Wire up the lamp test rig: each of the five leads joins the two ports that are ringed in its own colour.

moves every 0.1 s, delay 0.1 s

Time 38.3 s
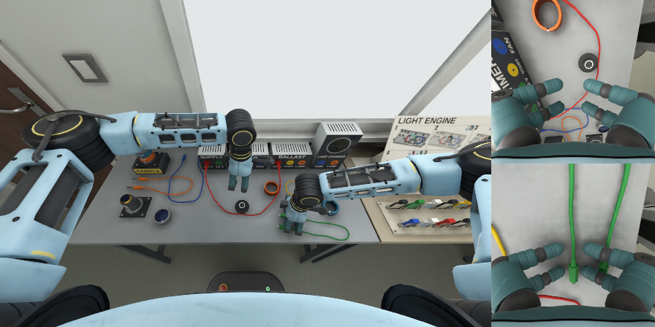C552 R539650303500600501481501402021t519481608i519519608m481518608r481481608e603555287 L495616323500600500482500402023t519520609i519480609m481480609r481519609e422552302 E500552

hold
Rt500503502i500497502m500497502r500504502
Rt500504501i500496501m500496501r500504501
Rt500504501i500496501r500504501
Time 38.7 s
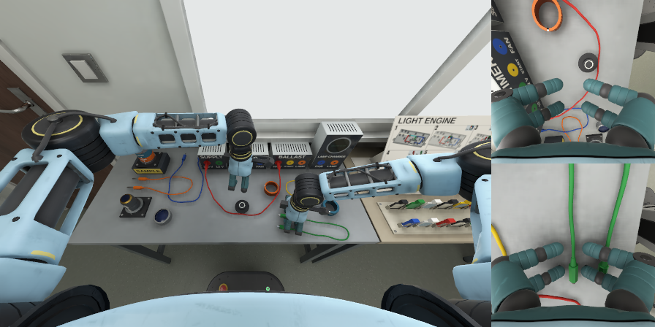C552 R539650303500600501481501402019t519482608i519517608m481517608r481482608e603555287 L495616323500600500482500402023t519520609i519480609m481480609r481519609e422552302 E500552

Rt500504501i500496501m500496501r500504501
Rt500504501i500496501m500496501r500504501
Rt500504501m500496501r500504501
Rt500504501i500497501m500502501r500498501
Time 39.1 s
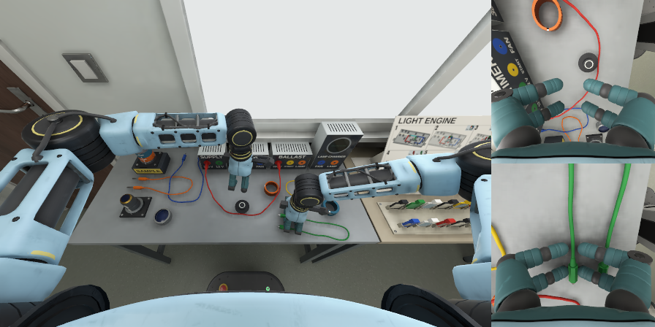C552 R539650302500600501481501402007t519488608i519512607m481513608r481487608e603555287 L495616323500600500482500402023t519520609i519480609m481480609r481519609e422552302 E500552

Rt500504501i500497501
Rt500503502i500497502
Rt500503502i500497502m500502502
Rt500503502i500497502
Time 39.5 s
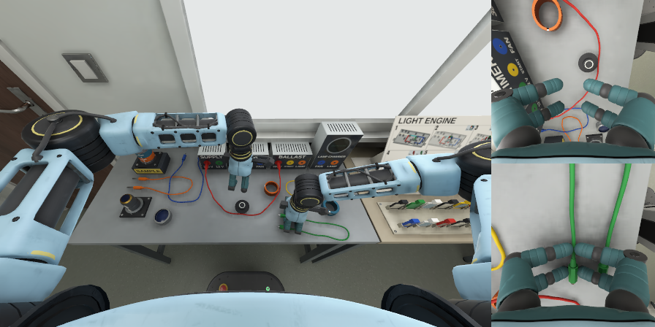C552 R539650302500600501481501402000t519494608i519509608m481513607r481486607e603555287 L495616323500600500482500402023t519520609i519480609m481480609r481519609e422552302 E500552

Rt500501499i500497499m500497499r500503499
Rt500507494i500488491m500488492r500513492
Rt500512489i500482483m500481484r500520484
R501502499t500513489i500481482m500480483r500520483
R501489499
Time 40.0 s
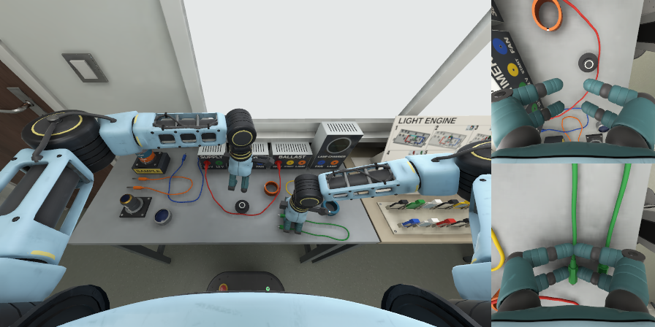C552 R539650302500600500481500402000t519496606i519507606m481511606r481489606e603555287 L495616323500600500482500402023t519520609i519480609m481480609r481519609e422552302 E500552

R503474500t500511491 L502500498
R513461504i500482484 L511499491
R526457508 L523499481
R546459514500500499500 L539499470
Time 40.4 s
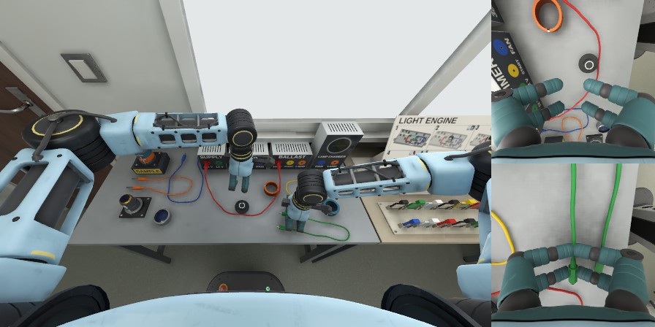C552 R542642303500600501481500402000t519496606i519506606m481511606r481489606e608550281 L497616321500600500483500402023t519520609i519480609m481480609r481519609e425552302 E500552

R561462519t500512490i500482483 L552500461
R570464522 L561500455500501500500
R569467522i500482482r500520482 L564500453e562502500
R557472517e518504461 L562500453e562501496
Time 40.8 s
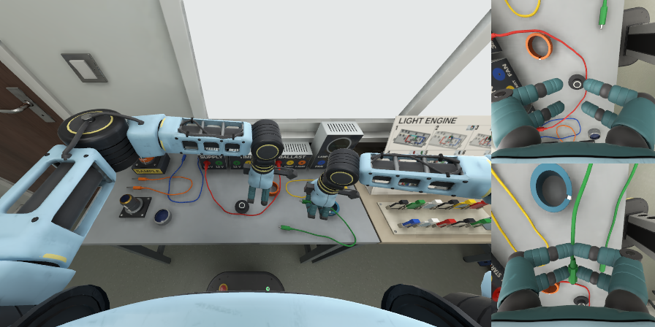C552 R561629309500600501481501402000t519496606i519506606m481511606r481489606e619547264 L514616309500600500482500402023t519520609i519480609m481480609r481519609e441554304 E500552

R542479513 L557500456e558499492
R524488507m500480482 L546501464e549503490
R511493504 L535499473
L520499484
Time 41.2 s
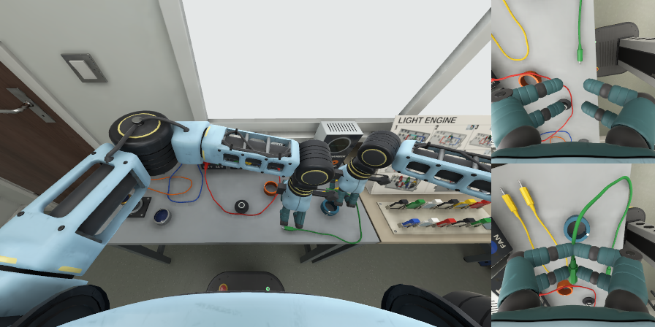C552 R575622314500600500481500402000t519496606i519506606m481511607r481489607e622548257 L533616295499600500482500402023t519520609i519480609m481480609r481519609e458553301 E500552

hold
hold
hold
hold
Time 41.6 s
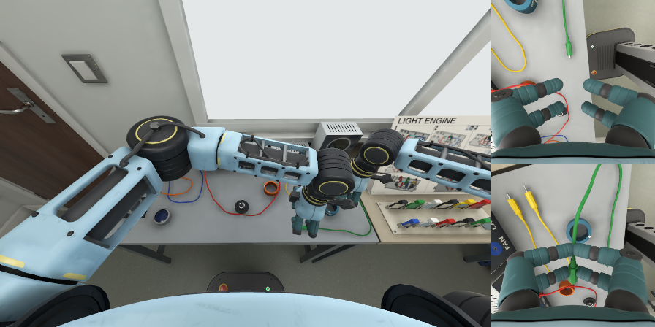C552 R575623314500600500481500402000t519496606i519506606m481511607r481489607e622549257 L537616292500600500482500402023t519520609i519480609m481480609r481519609e461554300 E500552

hold
hold
R507500514
R514500529
R519500539
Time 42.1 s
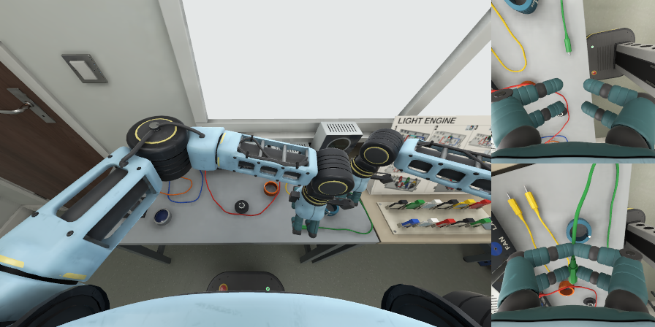C552 R576623316500600500481500402000t519496606i519506606m481511607r481489607e621548259 L537616293500600500482500402023t519520609i519480609m481480609r481519609e461554300 E500552

R518499538
R512499526
hold
hold
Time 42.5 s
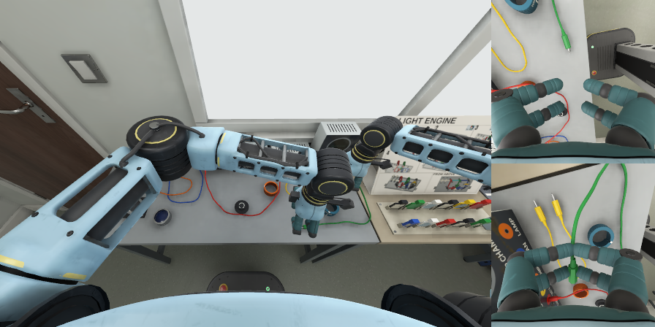C552 R582623328500600500481500402000t519496606i519506606m481511607r481489607e619548264 L537616292500600500482500402023t519520609i519480609m481480609r481519609e461554300 E500552

R500499499
hold
hold
hold
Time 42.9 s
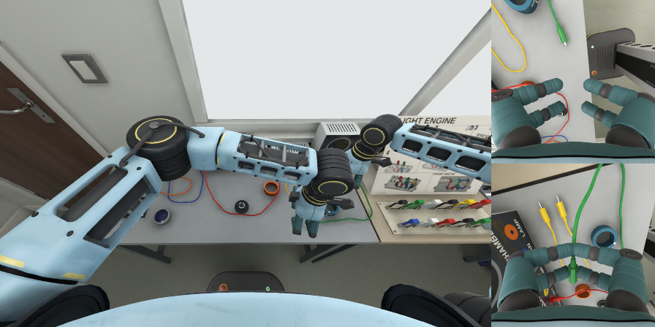C552 R582623328500600500481500402000t519496606i519506606m481511607r481489607e619548264 L537616292500600500482500402023t519520609i519480609m481480609r481519609e461554300 E500552

R499499499
hold
R497499499 B500499500
R495499499 B500497500
R492499500 B500494500
R490499500 B499491500
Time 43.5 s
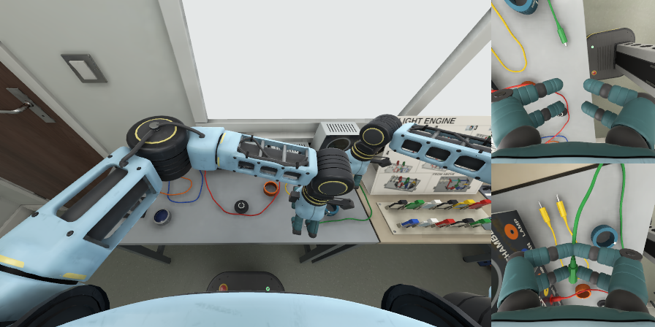C552 R582623328501600500481500402000t519496606i519506606m481511607r481489607e619548265 L537616292500600500482500402023t519520609i519480609m481480609r481519609e461554300 E500552

R488499500 B499489500
R486499499 B499487500
R483499499 B500486500
R481499500e493495512 B499485500
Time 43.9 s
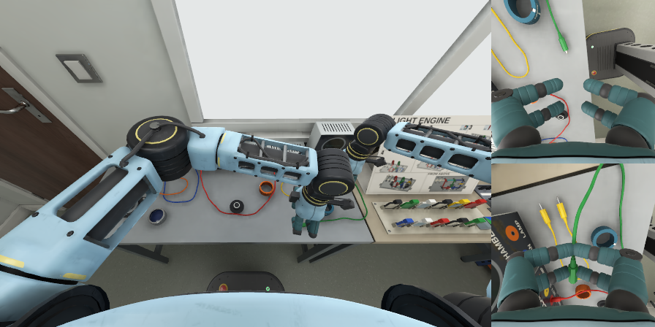C552 R577623329500600500481500402000t519496606i519506606m481511607r481489607e618547267 L537616292500600500482500402023t519520609i519480609m481480609r481519609e461554300 E500552

R480499500 B499484500
R480499500 B499483500
R480499500 B500484500
R480500500 B499484500
